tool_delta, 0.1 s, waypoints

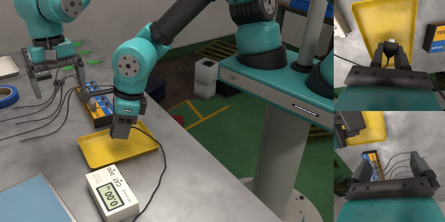R -258 383 694, 8 99 -15, -87 0 -49, 94. L -120 491 666, -24 97 -4, -16 0 99, 30. Camera 549, -1 55 84, 100 1 0

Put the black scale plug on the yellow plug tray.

R500500500500500500500 L497500515501501498470
